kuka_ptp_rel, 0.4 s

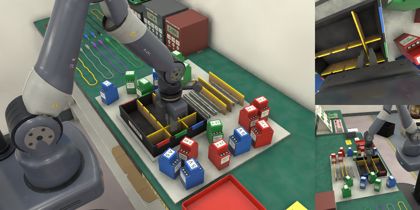R joints 1 39 106 0 36 -2, 435 -6 53, -1 0 -100, 2 -100 0, 11. Torso joints 511. Base. Camera 81 -622 756, 34 68 -65, 86 -50 -7

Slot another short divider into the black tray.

GRIP(16.9)
